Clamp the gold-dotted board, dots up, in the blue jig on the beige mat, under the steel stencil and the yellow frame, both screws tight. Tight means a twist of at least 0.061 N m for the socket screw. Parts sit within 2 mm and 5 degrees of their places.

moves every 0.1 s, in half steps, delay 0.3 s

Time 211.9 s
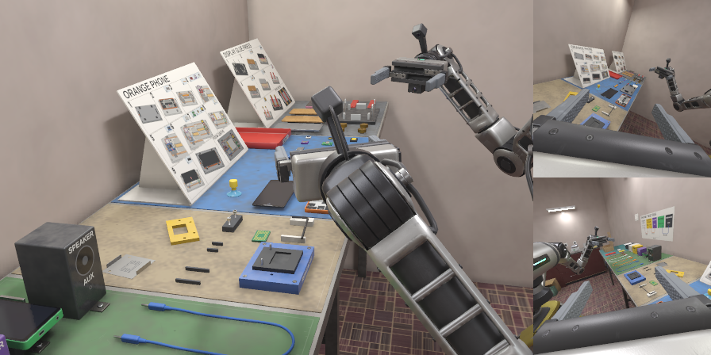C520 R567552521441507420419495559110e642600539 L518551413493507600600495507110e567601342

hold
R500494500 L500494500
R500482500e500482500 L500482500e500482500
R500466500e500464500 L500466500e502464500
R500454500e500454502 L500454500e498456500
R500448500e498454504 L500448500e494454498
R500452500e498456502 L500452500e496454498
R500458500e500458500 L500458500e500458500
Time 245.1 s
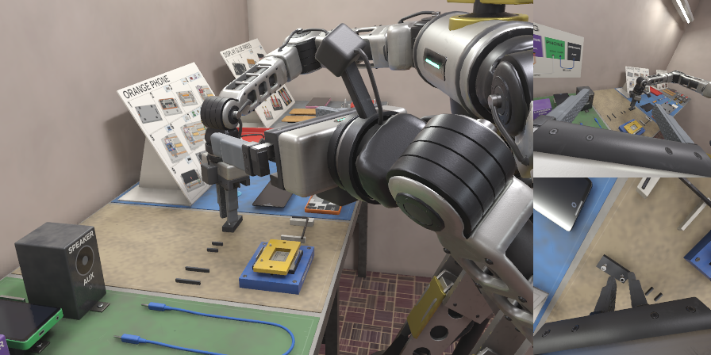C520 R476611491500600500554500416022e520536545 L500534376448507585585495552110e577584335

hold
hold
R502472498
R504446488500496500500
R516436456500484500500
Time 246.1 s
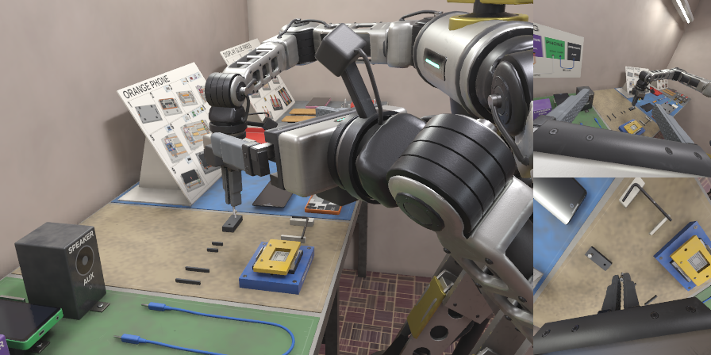C520 R481598479499600500567500426006e518531542 L500534376448507585585495552110e577584335

R545504390500458500500
R541508402498462500500
R531512424498474500500
R520516448500488500500
R512518472500496500500
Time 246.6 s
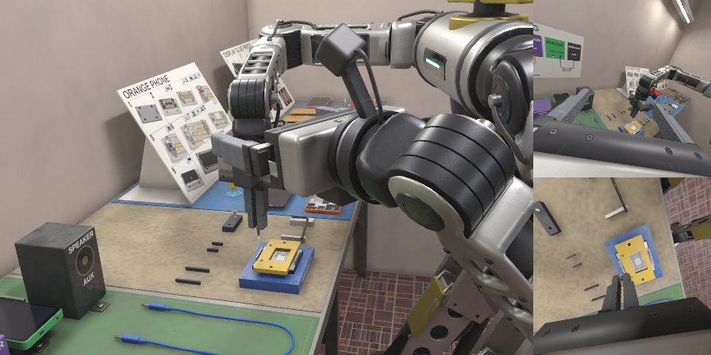C520 R493597448500600501591500459006e507530520 L500534376448507585585495552110e577584336

R506516488
R502514496
R500510498
hold
hold
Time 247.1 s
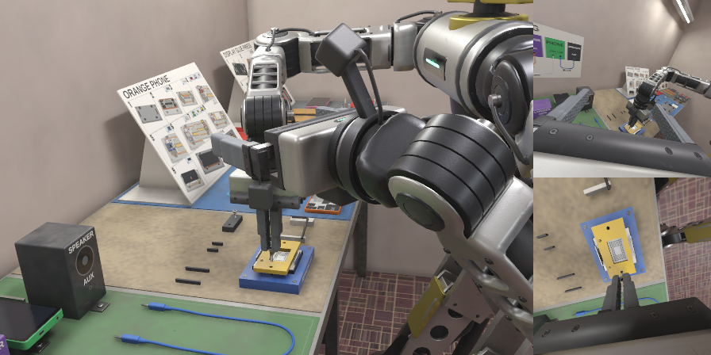C520 R498601438500600500595500468006e504533508 L500534376448507585585495552110e577584336

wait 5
R498502500
R498504502
R498508500
R500510500
R500510500
R500510500
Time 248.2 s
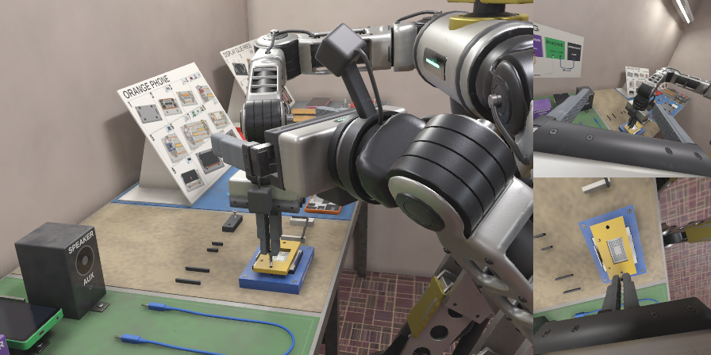C520 R497603438500600500595500468006e504534508 L500534376448507585585495552110e577584336

hold
hold
hold
R500508500
R500514500
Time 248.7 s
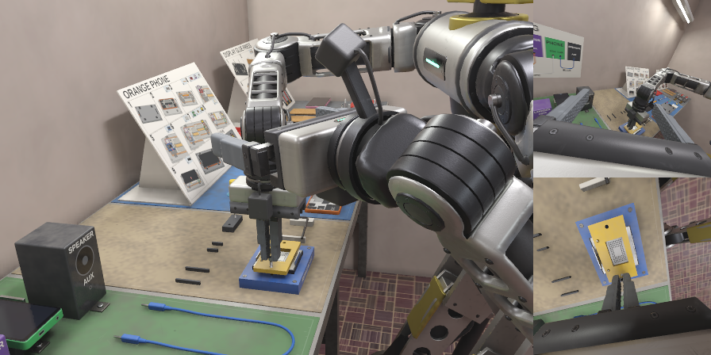C520 R497605438500600500595500468006e504535508 L500534376448507585585495552110e577584336

R500514500
R500512500500506500500
R500508500500548500500
R500504500500592500500
R500504500500612500500
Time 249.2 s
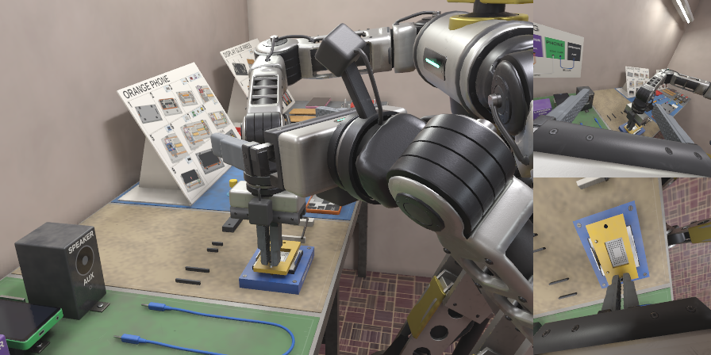C520 R497607438500600500594500467006e504536508 L500534376448507585585495552110e577584336

R500504500500616500500
R500504500498618500500
R500504500498618500500
R500504500500618500500
R500504500500618500500
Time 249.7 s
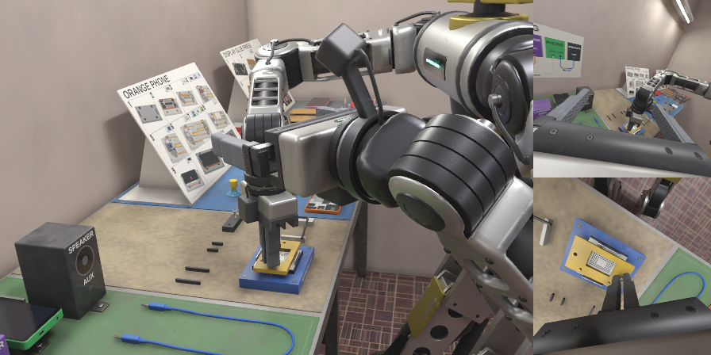C520 R497607438500600501534501406006e505538508 L500534376448507585585495552110e577584336

R500504500500618500500
R500504500500618500500
R500504500500618500500
R500504500500616500500e502508502
R500504500500616500500
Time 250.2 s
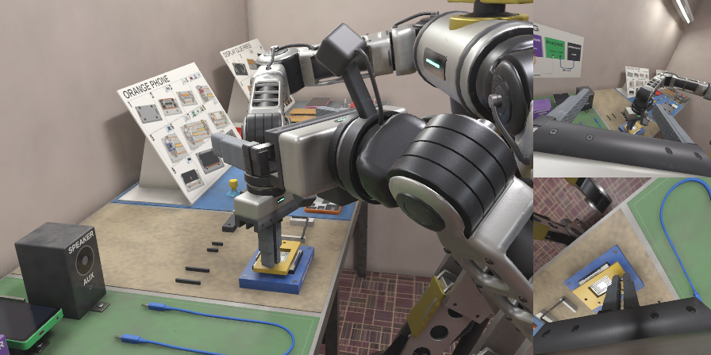C520 R497607438500600500431500427006e505541508 L500534376448507585585495552110e577584336

R500504500500618500500
R500504500500618500500
R500504500500618500500
R500504500498618500500
R500504500500618500500
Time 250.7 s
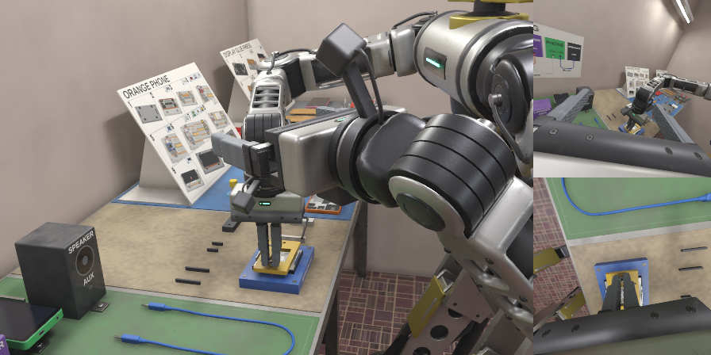C520 R497608438500600501404500528006e506544509 L500534376448507585585495552110e577583336

R500504500500618500500
R500504500500616500500
R500504500500616500500
R500504500500618500500
R500504500500618500500
